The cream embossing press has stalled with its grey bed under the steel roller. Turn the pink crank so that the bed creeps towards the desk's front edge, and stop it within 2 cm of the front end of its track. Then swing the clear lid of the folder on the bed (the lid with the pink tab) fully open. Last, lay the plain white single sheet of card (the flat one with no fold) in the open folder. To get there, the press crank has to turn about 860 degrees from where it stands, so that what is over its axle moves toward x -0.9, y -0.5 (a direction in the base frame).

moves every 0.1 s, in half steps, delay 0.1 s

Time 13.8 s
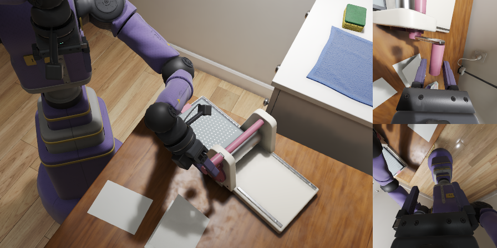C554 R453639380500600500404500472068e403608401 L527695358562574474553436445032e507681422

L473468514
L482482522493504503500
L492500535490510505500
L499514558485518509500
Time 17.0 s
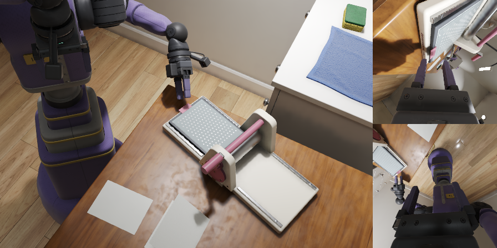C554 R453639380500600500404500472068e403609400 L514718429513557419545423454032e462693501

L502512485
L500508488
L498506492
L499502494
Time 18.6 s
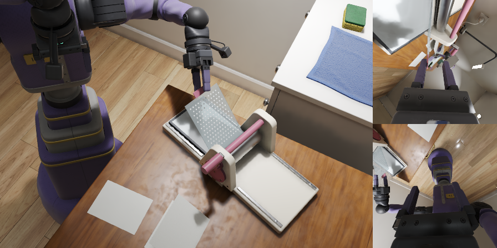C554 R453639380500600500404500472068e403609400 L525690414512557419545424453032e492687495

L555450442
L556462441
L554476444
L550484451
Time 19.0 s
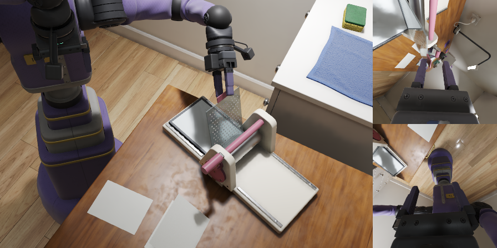C554 R453639380500600500404500472068e403608400 L539679399512557419545424453032e511675481

L538492462
L527496472
L518498483
L511500490
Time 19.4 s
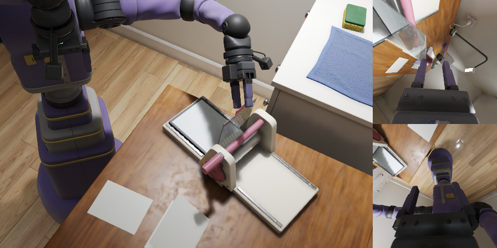C554 R453639380500600500404500472068e403608400 L547678391512557419545424453032e515669475

hold
hold
hold
hold
R496502502 L497492501
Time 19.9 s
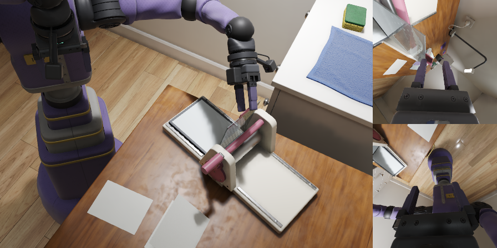C554 R453639380500600500404500472068e403608400 L548678390512557419545424453032e516669475

Re500490496 L497482501e500502488
Re496478495 L497472501e499502483
Re497472493 L496468502e499494483
Re499474494 L496468502e499490483
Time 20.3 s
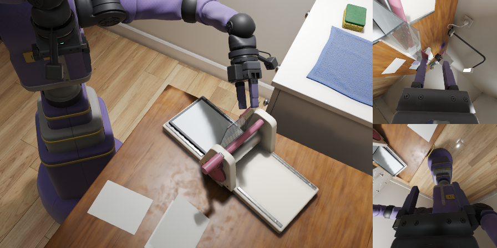C554 R453639380500600500404500472068e402606400 L549674390512557419545424454032e516669473

Re499474494 L496468502e499488483
R497498501e501480494 L496472502e499490483
Re503486495 L497480501e499496483
R496498502 L497490501e499506483
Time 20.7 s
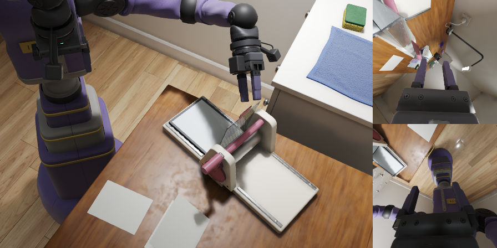C554 R453639380500600500404500472068e400599399 L548668390512557419545424454032e515668470

Le500508486
hold
hold
hold
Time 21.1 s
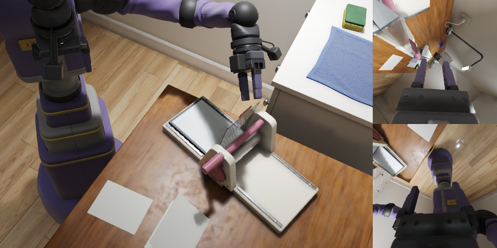C554 R453639380500600500404500472068e400598399 L549667389512557419545424453032e514669467

Le499506490
Le498518477
Le495522471
Le493522465
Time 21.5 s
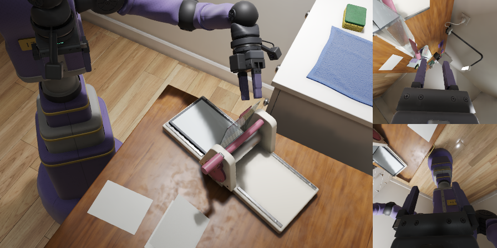C554 R453639380500600500404500472068e400598399 L549667390512557419545424454032e514673463

L487498501503506492492e491522469
L469500500506514480500e493518484
L446500497512526462500e494512501
L420502492518540445500e495504511
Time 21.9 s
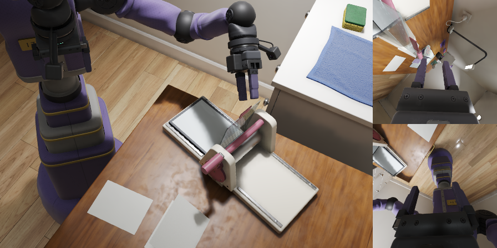C554 R453639380500600500404500472068e400598399 L546667389512558419537422450028e512676460

L407508487521550433500
L407516479523554429500
L411524473525558430500
L417532467525560430500
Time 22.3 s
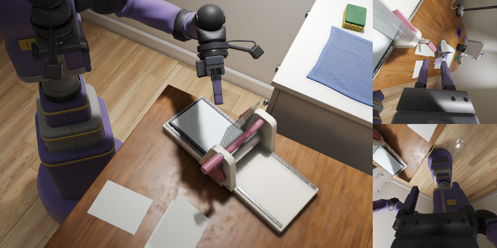C554 R453639380500600500404500472068e400598399 L528669386514563424479427435024e511677463

L422538463525562430500
L426540461525562433500
L428544460526562436500e514478447
L430546457526564436500e498512428
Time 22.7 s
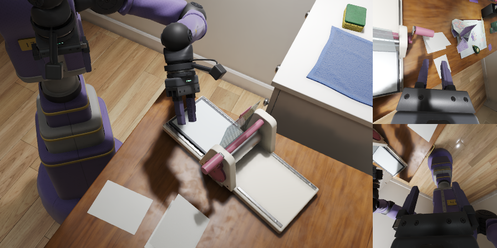C554 R453639380500600500404500472068e400598399 L511677378516569429422465448024e516668460

L431548452526566436500e484528419
L434550451527568439500
L434552451528568440500
L435554450527568442500
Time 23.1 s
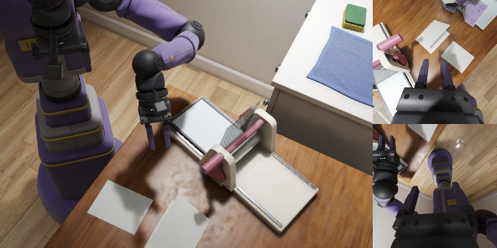C554 R453639380500600500404500472068e400598399 L497688367517574435402516492024e513673444

L435558445528568444500
L433560444527568446500
L441564451525562452500
L455568462521552459500
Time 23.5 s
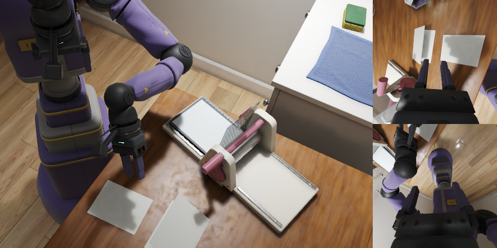C554 R453639380500600500404500472068e400598399 L483701355519579442426550545024e505676427

L472564478515538472500
L486550492508522484500
L496532500505512492500
L498512503502504497500
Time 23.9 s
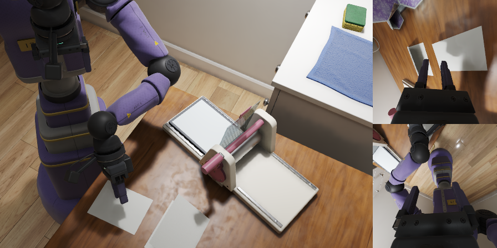C554 R453639380500600500404500472068e400598399 L476714349521581446455557569024e498678421

hold
hold
hold
L499512502
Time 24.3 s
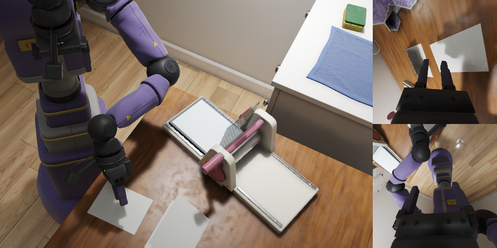C554 R453639380500600500404500472068e400598399 L476716349521581446457557570024e498678421

L502526501
L503538499
L503544499
L500538500
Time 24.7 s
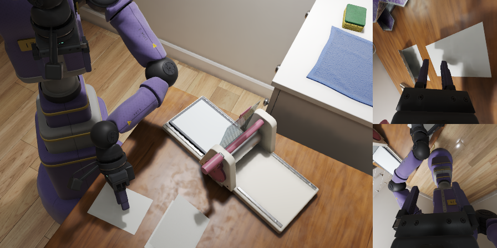C554 R453639380500600500404500472068e400598399 L477723348521582446457557570024e497680421

L498530503
L498520503
L496510502
L487504506
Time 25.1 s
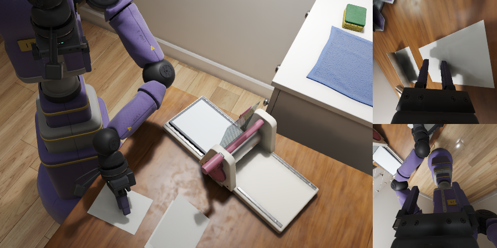C554 R453639380500600500404500472068e400598399 L477729348521581446457557570024e495683422

L476502508
L461502513
L449502518
L445502520
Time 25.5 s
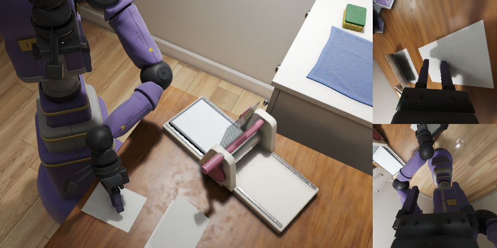C554 R453639380500600500404500472068e400598399 L472729350521581446458558570023e494684422

L446502518
L457502516
L468502513
L481502507
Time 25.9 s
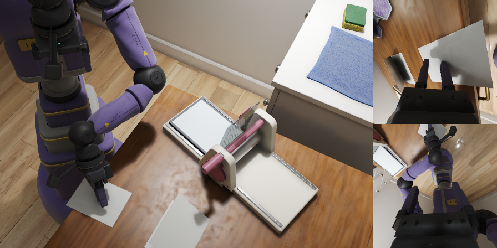C554 R453639380500600500404500472068e400598399 L462729354522581446458558570023e489686421

hold
hold
hold
L491492504
L490482505
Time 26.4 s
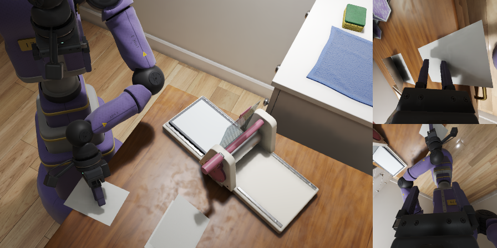C554 R453639380500600500404500472068e400598399 L461729354521581446458558570023e488687421

L486472508492500497500
L479472515483500489500
L469484523474498481500
L462492526467496477500
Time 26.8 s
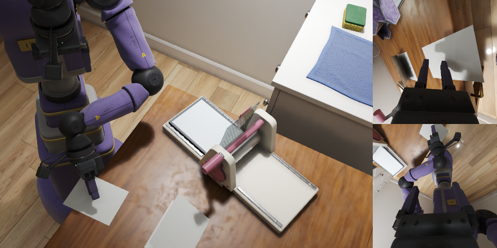C554 R453639380500600500404500472068e400598399 L456724357527573437462568562024e487689422

L457494527463496477500e466522505
L457496527461498476500
L460498529462498474500
L464500532462496474500
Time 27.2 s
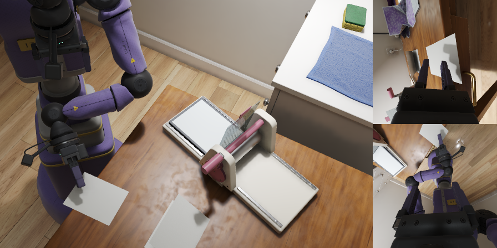C554 R453639380500600500404500472068e400598399 L449724362539550422474587542024e481693423

L470508529462496474500
L479520527464498475500
L487528520464498478500
L494532510468498480500
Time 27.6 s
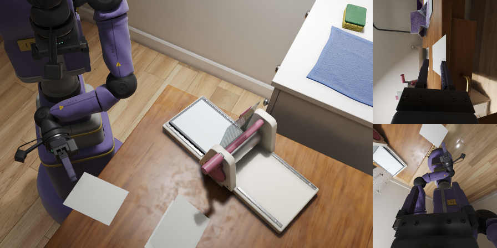C554 R453639380500600500404500472068e400598399 L443727368547518414491598515024e471698426

L503526495479498485500
L512516481489500491500
L516508475
L517502473500500500500
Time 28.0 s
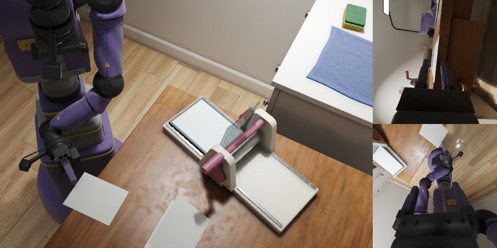C554 R453639380500600500404500472068e400598399 L444732366549500413500600500024e462699428

L515500476
L511498483
hold
hold
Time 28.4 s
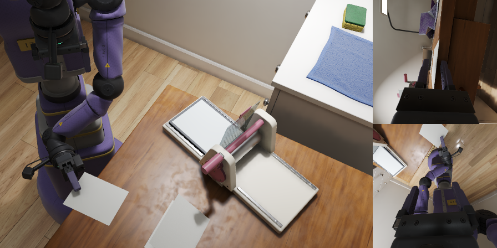C554 R453639380500600500404500472068e400598399 L447732361549500413500600500024e462698425

hold
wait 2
L502500501
hold
L500498500
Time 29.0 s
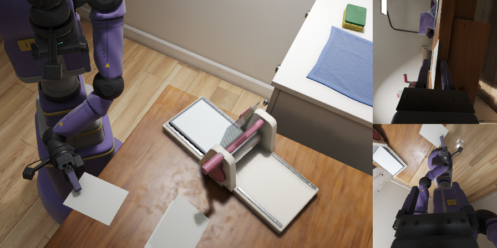C554 R453639380500600500404500472068e400598399 L447732361549500413500600500024e462698425

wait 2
L501498503500500500476
hold
L499498502
hold
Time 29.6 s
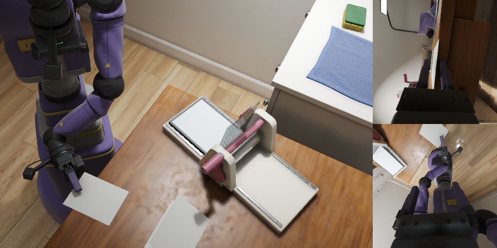C554 R453639380500600500404500472068e400598399 L447732361549501413500600501014e462698425

hold
hold
hold
L501492503
L502484504
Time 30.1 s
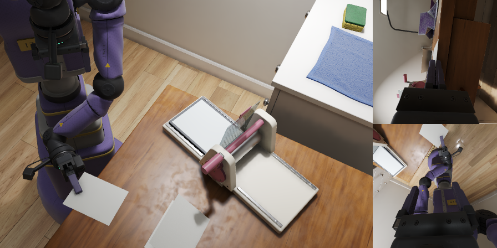C554 R453639380500600500404500472068e400598399 L447732361549501413500600501000e462698425

L507470507498500499500
L515458514e543490492
L523448519
L527446521
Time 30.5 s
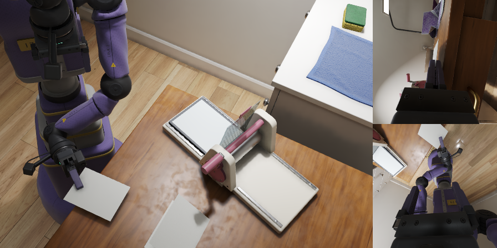C554 R453639380500600500404500472068e400598399 L450725363548500413500600500000e472696425

L523456519
L517470515e525502516
L507482507498498499500
hold
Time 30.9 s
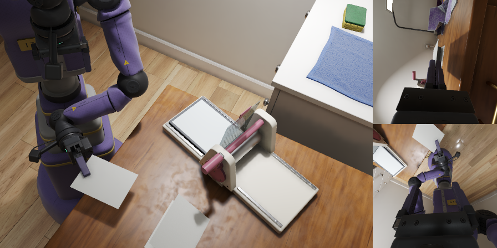C554 R453639380500600500404500472068e400598399 L454717366548500413500600500000e479696427

L499498502
hold
L501498506
L512494515501502503500e518502516
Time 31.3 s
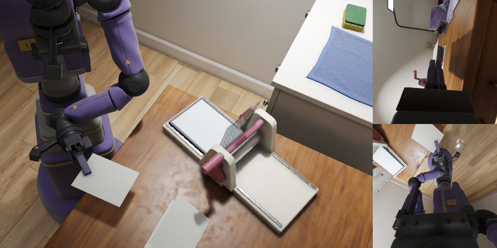C554 R453639380500600500404500472068e400598399 L454716366549500413500600500000e479696427

L526488526502504504500e539500532
L546480543503506507500
L564476556506508509500
L571472563508510510500
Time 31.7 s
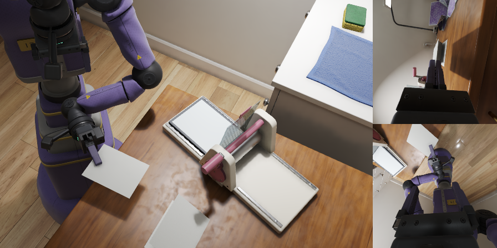C554 R453639380500600500404500472068e400598399 L462714373546504411496600503000e487695433

L574470567505512510500
L574474567505510510500
L575478566507510511500
L574486567509514513500
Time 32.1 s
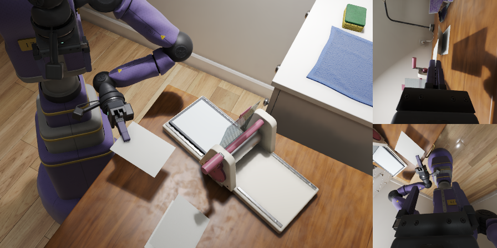C554 R453639380500600500404500472068e400598399 L479708388537513408488599509000e507683448

L575492568509514513500
L574496570509514513500
L574498570509516513500
L575500568509516513500
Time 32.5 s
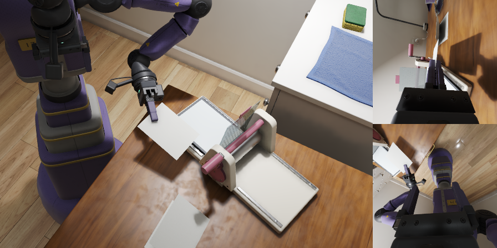C554 R453639380500600500404500472068e400598399 L498706404522524405479596519000e518653469

L575500568509516513500
L572500559507514511500
L567504544506510509500
L556506521506504506500e495490508
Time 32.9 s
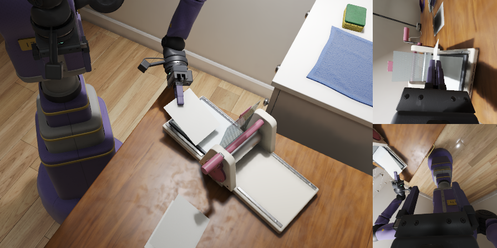C554 R453639380500600500404500472068e400598399 L514707417509531405474593527000e517639475

L542508500504500505500
L529512488504500505500
L521512482506500506500
L514508485504498505500
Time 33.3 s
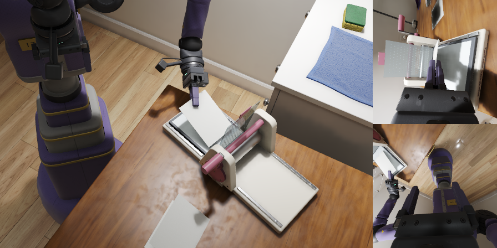C554 R453639380500600500404500472068e400598399 L522710416507534406471591531000e517639475

L508506491503498502500
L502502497502500501500
hold
hold
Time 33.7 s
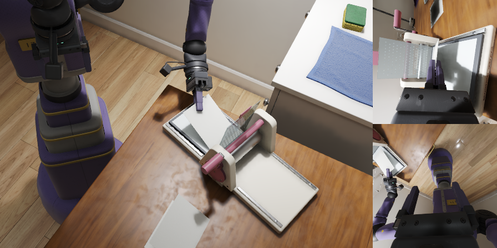C554 R453639380500600500404500472068e400598399 L524711414507536407468589532000e517640475

hold
hold
L496498500
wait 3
L496498502500500500516
hold
hold
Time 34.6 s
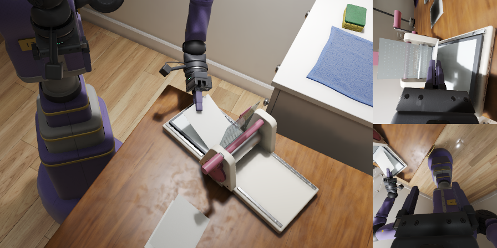C554 R453639380500600500404500472068e400598399 L523711414507536407468589532000e517640475

hold
hold
hold
L496502502
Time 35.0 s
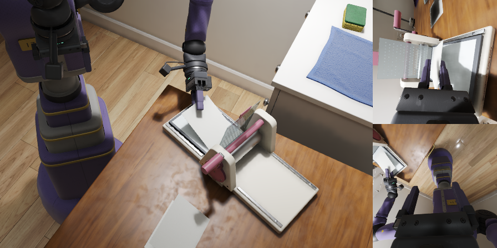C554 R453639380500600500404500472068e400598399 L523711414507536407468589532016e517640475

L491510506
L488520511
L486526515
L483526515
